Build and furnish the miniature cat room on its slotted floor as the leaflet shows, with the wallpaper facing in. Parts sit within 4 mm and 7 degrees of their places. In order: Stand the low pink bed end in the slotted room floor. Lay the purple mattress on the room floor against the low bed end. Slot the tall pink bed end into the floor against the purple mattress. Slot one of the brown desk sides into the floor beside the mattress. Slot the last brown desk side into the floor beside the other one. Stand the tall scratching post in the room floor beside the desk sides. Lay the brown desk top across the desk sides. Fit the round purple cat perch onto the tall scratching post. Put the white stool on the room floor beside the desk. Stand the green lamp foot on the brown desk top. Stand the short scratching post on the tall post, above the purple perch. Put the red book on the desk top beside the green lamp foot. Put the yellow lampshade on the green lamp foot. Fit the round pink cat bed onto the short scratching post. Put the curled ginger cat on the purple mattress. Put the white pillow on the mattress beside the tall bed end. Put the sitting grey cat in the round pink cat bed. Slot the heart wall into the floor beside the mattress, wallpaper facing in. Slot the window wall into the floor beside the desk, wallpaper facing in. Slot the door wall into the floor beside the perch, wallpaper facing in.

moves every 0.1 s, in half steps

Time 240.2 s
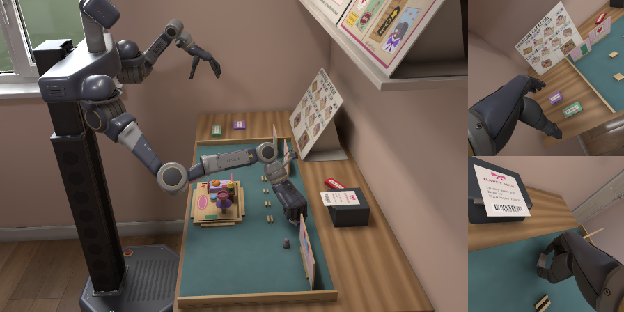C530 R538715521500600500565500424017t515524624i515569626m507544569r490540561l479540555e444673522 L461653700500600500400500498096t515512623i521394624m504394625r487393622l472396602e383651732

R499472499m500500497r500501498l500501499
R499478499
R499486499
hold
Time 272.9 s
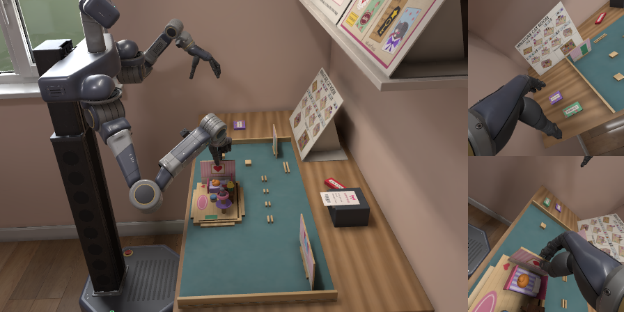C530 R475695584501600505508495600000t515539624i524553625m506555625r490543556l478542551e426679509 L461653700500600500400500498096t515512623i521394624m504394625r487393622l472396602e383651731

R494490514483502494500e534472498
R495492515483500494500
R494494514483500494500
R494494514483500494500
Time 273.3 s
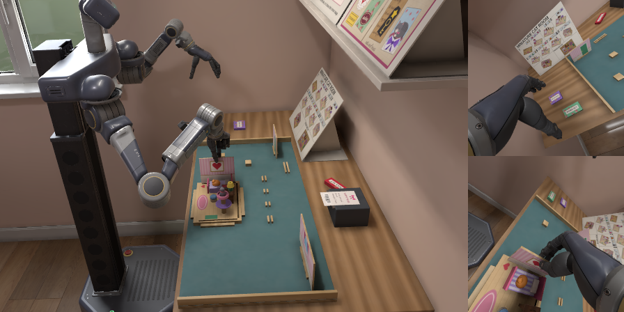C530 R474693587505600492509508599000t515539624i524553626m506555625r490543556l478542551e432674509 L461653700500600500400500498096t515512623i521394624m504394625r487393622l472396602e383651732

R493496515483500494500
R494498514482502495500
R494498514483502494500
R495498513485500495500
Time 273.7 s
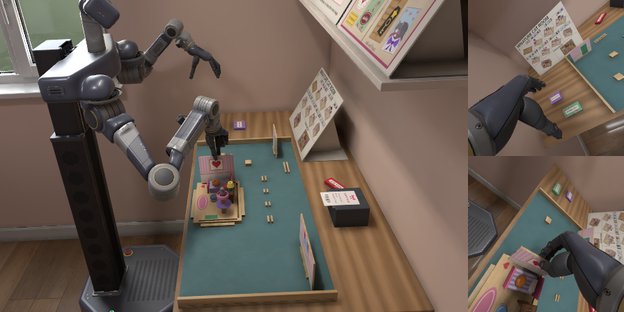C530 R474693590509597479510520597000t515539624i524553626m506555625r490543556l478542551e440669512 L461653700500600500400500498096t515512623i521394624m504394625r487393622l472396602e383651732

R494498511487500495500
R496500507490500496500
R496500504494500497500
hold
